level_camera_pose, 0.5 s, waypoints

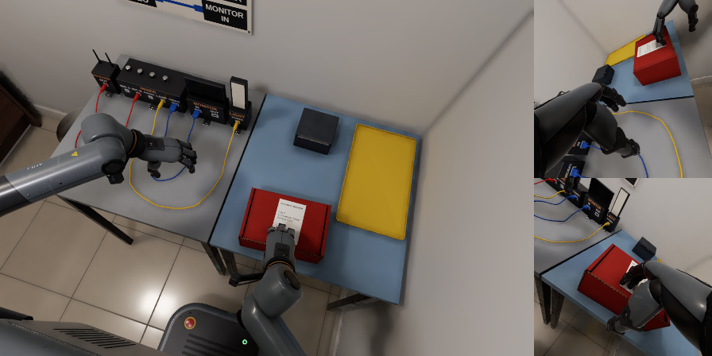R 44 843 184, -6 100 5, 22 -4 98, 71, tips 17 4 124, 27 89 125, 6 93 125, -16 90 121. L -216 789 386, 0 100 1, -96 0 -28, 73, tips 17 -2 124, 28 -91 125, 6 -91 125, -17 -92 121. Base. Camera 950, 4 91 42, 100 -4 0
R511711296494600505522496598071t500500500i500500500m500500500r500500500 L446697346500600501404500472073t500500500i500500500m500500500r500500500 B500500500

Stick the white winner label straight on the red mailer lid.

R520709297488598482522520596039t500516500i499484500m500484500r501484500
